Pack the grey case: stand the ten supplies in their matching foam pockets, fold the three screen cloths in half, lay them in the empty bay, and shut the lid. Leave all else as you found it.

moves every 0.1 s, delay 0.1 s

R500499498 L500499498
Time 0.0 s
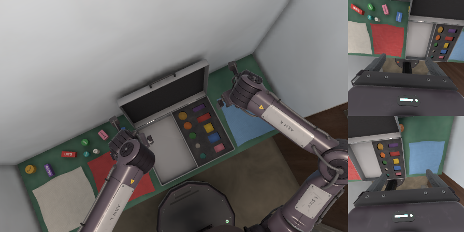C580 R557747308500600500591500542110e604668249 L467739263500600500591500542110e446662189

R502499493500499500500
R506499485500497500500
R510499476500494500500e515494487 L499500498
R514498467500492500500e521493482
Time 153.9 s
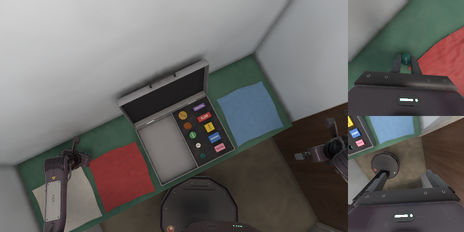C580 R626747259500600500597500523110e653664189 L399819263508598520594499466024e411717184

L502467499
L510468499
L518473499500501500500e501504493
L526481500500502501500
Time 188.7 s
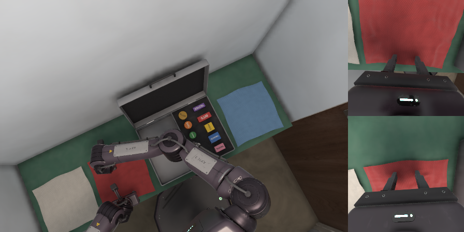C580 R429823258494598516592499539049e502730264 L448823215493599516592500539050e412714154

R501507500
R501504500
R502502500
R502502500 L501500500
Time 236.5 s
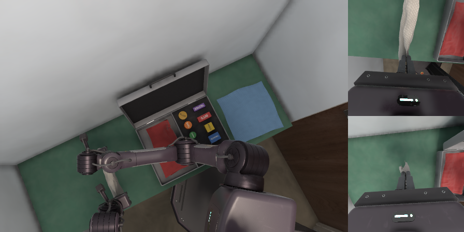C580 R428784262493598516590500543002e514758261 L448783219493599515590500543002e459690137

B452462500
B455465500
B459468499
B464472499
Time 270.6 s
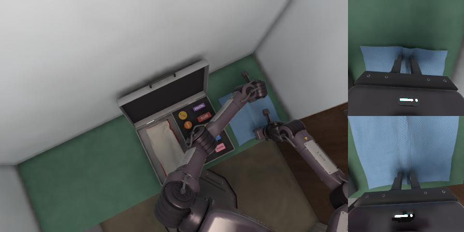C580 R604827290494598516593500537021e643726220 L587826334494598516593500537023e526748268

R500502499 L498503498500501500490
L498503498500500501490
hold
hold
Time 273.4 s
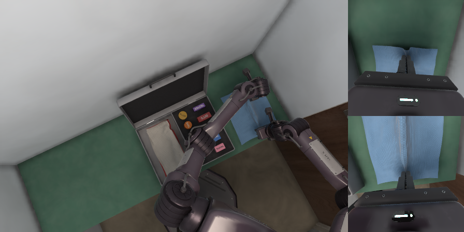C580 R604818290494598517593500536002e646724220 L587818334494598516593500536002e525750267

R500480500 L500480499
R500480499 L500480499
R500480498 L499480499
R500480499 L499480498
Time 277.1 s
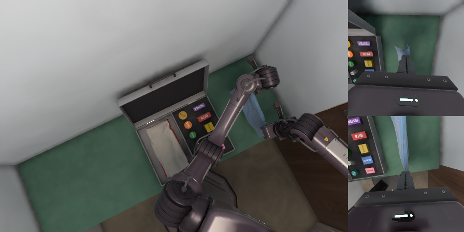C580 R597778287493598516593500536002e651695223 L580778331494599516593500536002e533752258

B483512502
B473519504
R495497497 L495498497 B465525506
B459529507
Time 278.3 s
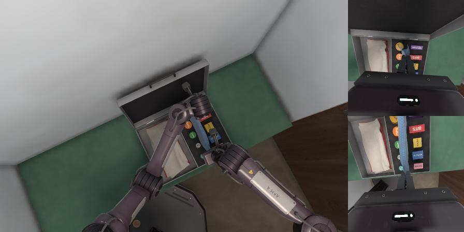C580 R537778261493598516591500541002e594695200 L517778305493599516591500541002e474752229

B466524505
B474518504
B482513503
B491506502
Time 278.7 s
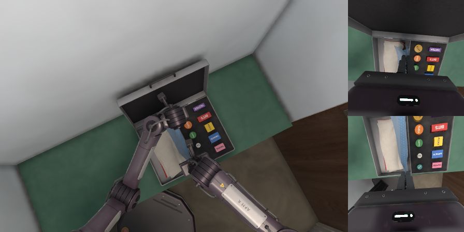C580 R518778253493598516590500543002e576695193 L497778296493599515590500543002e456752220

hold
hold
hold
hold
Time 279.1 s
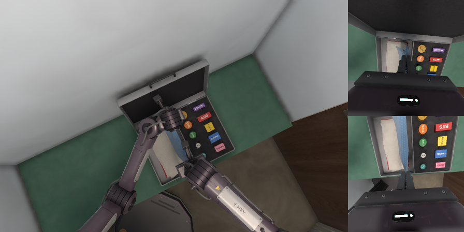C580 R516778252492598516590500543002e574695192 L495778295492599515590500543002e453752219

hold
hold
hold
hold
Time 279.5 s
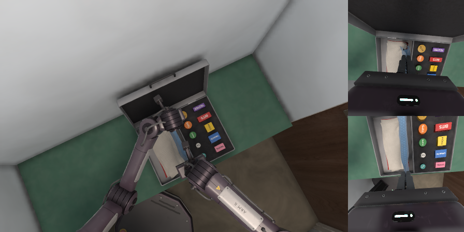C580 R515778252492598516590500543002e574695192 L495778295493599516590500543002e453752218

hold
hold
L499499498
hold
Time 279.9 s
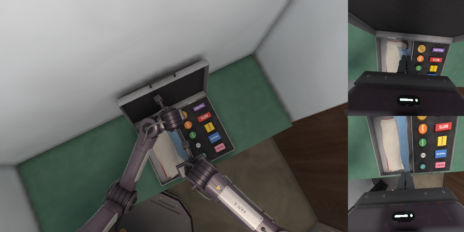C580 R516778252492598516590500543002e574695192 L495778295492599515590500543002e453752219

hold
hold
R500499499
hold
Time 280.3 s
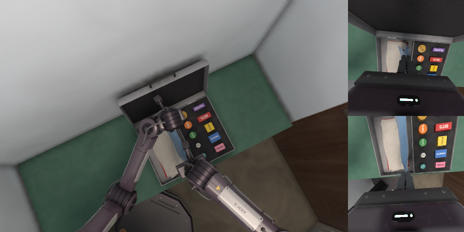C580 R516778252492598516590500543002e574695192 L495778295493599515590500543002e453752218

hold
hold
hold
hold
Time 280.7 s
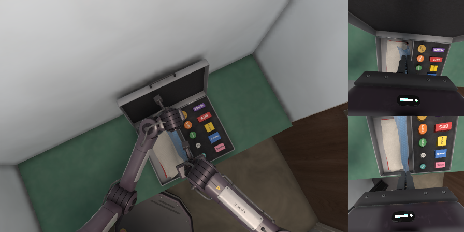C580 R516778252492598516590500543002e574695192 L495778295493599515590500543002e453752218

hold
hold
hold
hold
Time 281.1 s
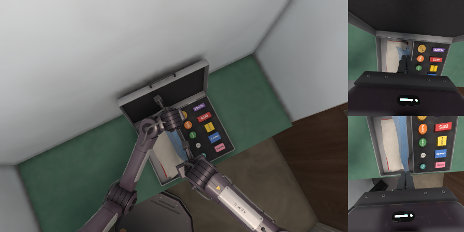C580 R516778252492598516590500543002e574695192 L495778295493599515590500543002e453752218

hold
hold
R499503499 L499502499
R499506499 L499506499
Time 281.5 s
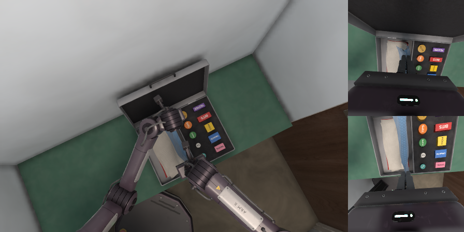C580 R516778252492598516590500543002e574695192 L495778295493599515590500543002e453752218

R499510500 L499509500
R499512500 L499511500
R499512500 L498513500
R499512500 L498513499
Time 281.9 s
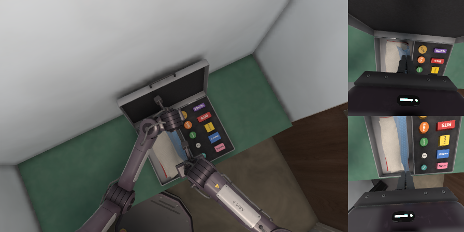C580 R515783252492598516590500543002e573698192 L495783295492599515590500543002e451753219

R499513499 L498512499
R499513499 L499512500
R499513500 L499512500
R499513500 L498512499
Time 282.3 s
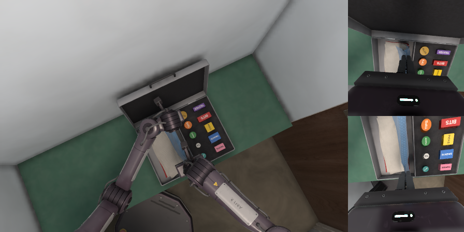C580 R515789253492598516590500543002e572701193 L494789296492599515590500543002e448754219

R496511498 L496511498
R493509496501499499500 L493509496501499499500
R491508495 L491507495
R490507494501500499500 L489506494501500498500
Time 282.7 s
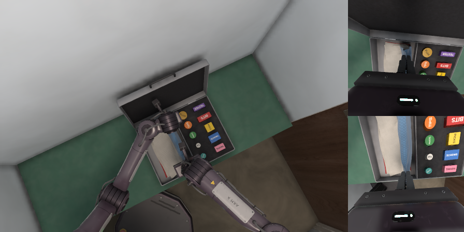C580 R513794252493598516590499544002e570704193 L492794295493598516590499544002e445756218

R490506493501500498500 L489507494
R490506494 L490507494500500499500
R490507494500500499500 L491507494501500499500
R491508494501500499500 L491508494501500499500
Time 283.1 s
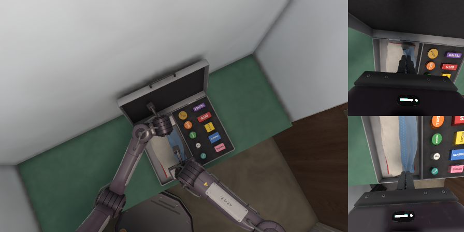C580 R508797250495598517590497543002e568706195 L488797293495598517590497544002e442759214

R491508495501500498500e491502505 L491508495501500499500
R491509494 L491508495500500498500
R491508495501500498500 L491508495501500498500
R492509494501500498500 L491508494501500498500
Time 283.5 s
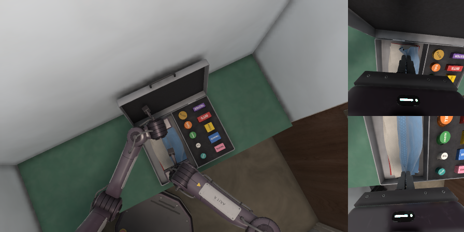C580 R504802248497598518590495543002e564707197 L484801291498598518590494544002e438761211

R492508494501500498500 L491508494
R492508495 L491508494501500499500
R492509495501500499500 L492508495501500498500
R492509494501500499500 L492509495
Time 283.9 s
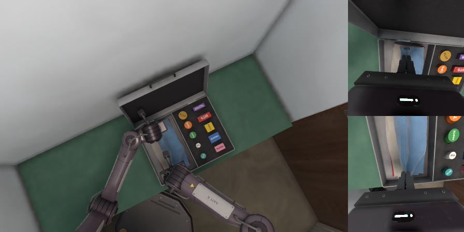C580 R501806246500598519590492543002e561710198 L480805289500598519590492543002e434764207

R493508495501500499500 L493508495
R494507496 L494506496501500499500
R495505496500500499500 L495505497
R496503497 L496504497
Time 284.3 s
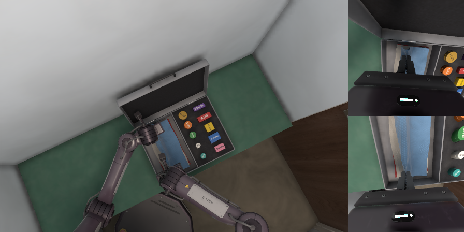C580 R498809245501598520590490543002e558713199 L477809288502598520590490543002e431765204

R498501498
hold
hold
hold
R499501498 L498501497
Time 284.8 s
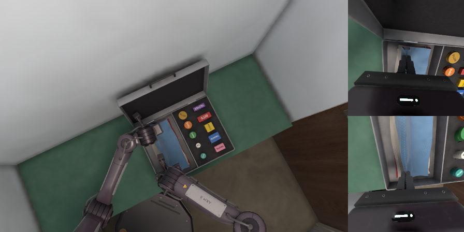C580 R497810244501598520590490543002e557714199 L476810287502598520590490543002e430766204

R497503497501500499500 L496503496
R495504496 L494504496501500499500
R494505495 L493505495
R493507494 L493506495
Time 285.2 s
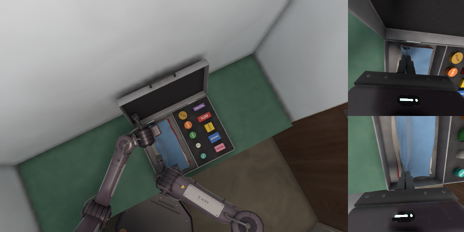C580 R495812244502598521590489543002e555714200 L474812286502598520589489543002e428766203

R494507495501500499500 L494507495500500499500
R495507496 L495508496
R495508496500500499500 L495508497501500499500
R496508496500500499500 L496508496e490499503
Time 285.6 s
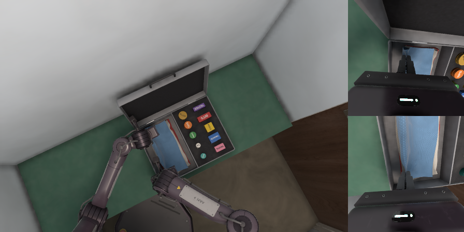C580 R492815242503598521590488543002e552717200 L471815285504598520589488543002e425767200

R497507497 L497506497501500499500e492499504
R498505498501500499500 L497504498
R499503498e496499502 L498503498
L500501498
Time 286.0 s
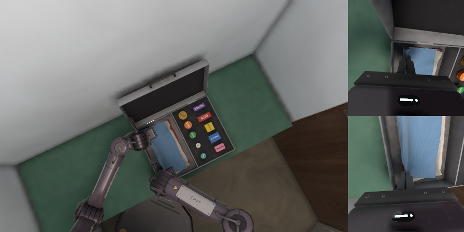C580 R491818241505597522589486543002e550719200 L469818284505598521589486543002e421767200

R500500498
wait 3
R500499499500500500515 L500499499500500500515
hold
hold
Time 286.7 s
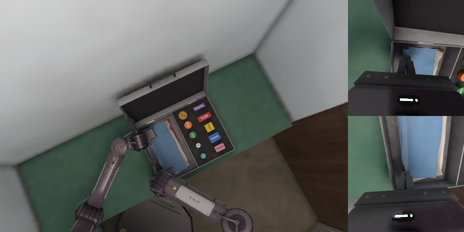C580 R490819241505597522589486543002e549719201 L469819284505598521589486543002e421767200

hold
hold
hold
hold
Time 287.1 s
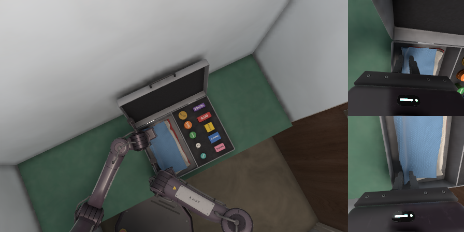C580 R490819241505598522589486543017e549719201 L469819284505598521589486543017e421767200

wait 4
Le503501495
Le506502490
Le506502491
Le505502493
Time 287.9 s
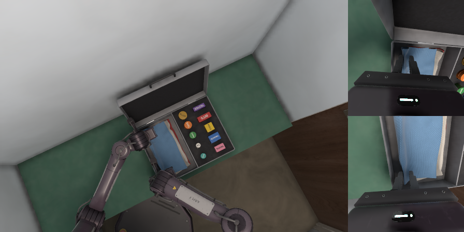C580 R490819241505598522589486543017e549718201 L469819284505598521589486543017e422768197

hold
Le504501495
hold
R501498499 L501498498e504501496
